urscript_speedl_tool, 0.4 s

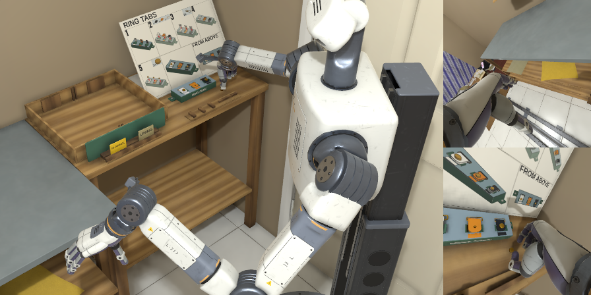R 21 1178 1857, 0 100 0, -7 0 100, 11, tips 17 28 107, 18 65 108, 6 44 74, -10 40 66, -21 40 57. L -273 1067 904, 0 100 0, 100 0 5, 96, tips 15 12 123, 21 -106 124, 4 -106 125, -13 -107 122, -28 -104 102. Camera 1978, 1 62 78, 100 -2 0

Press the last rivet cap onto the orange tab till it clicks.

speedl(in_tool([-0.003, -0.002, 0.017, 0.00, 0.01, 0.06]), a=5) # right
rq_move(224) # right
set_thumb([0.000, 0.000, 0.000]) # right
set_index([0.000, 0.000, 0.000]) # right
set_middle([0.000, 0.000, 0.000]) # right
set_ring([0.000, 0.000, 0.000]) # right
set_little([-0.001, -0.001, 0.003]) # right
speedl(in_tool([0.000, 0.000, 0.000, 0.00, 0.00, 0.00]), a=5) # left
rq_move(0) # left
set_thumb([0.000, 0.000, 0.000]) # left
set_index([0.000, 0.000, 0.000]) # left
set_middle([0.000, 0.000, 0.000]) # left
set_ring([0.000, 0.000, 0.000]) # left
set_little([0.000, 0.000, 0.000]) # left
